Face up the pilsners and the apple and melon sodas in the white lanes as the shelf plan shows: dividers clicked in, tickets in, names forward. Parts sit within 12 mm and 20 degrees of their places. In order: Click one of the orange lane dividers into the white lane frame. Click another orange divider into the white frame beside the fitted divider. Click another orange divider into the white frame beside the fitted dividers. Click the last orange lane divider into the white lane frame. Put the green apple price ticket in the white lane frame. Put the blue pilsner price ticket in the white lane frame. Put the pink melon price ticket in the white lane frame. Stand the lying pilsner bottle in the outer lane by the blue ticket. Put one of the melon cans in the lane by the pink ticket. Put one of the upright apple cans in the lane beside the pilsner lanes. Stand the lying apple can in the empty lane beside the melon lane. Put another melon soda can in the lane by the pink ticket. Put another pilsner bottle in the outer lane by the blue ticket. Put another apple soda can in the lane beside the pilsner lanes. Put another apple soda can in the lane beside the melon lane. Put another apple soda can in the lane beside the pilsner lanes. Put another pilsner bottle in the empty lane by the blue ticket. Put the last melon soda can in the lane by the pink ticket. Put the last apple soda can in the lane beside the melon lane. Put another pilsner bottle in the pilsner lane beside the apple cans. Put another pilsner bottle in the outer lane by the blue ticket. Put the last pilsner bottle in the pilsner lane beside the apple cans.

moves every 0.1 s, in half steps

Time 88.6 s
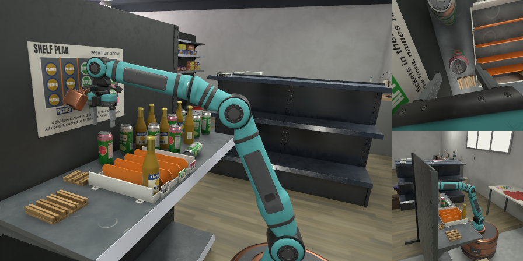C515 R405571516500600500593500464078

R508562500500508502500
R508576500
R506568499500502500492
R502542500
hold
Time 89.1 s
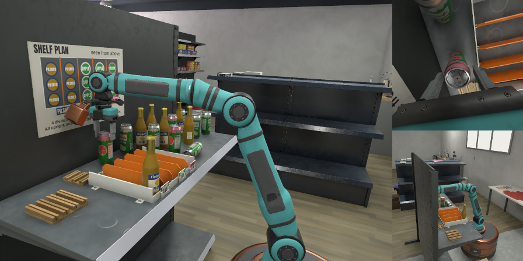C515 R406585516500600500592500461070

hold
R504496501500500500478
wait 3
R502498500500500500490
hold
R502492500
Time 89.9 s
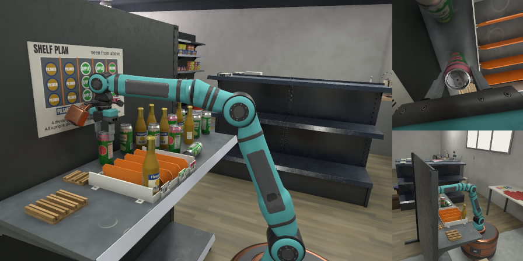C515 R406586516500600500592500461057

R506470501500502500500
R512442500500506500500
R533408499500518502500
R556390497500532502500
R582388496500548500500
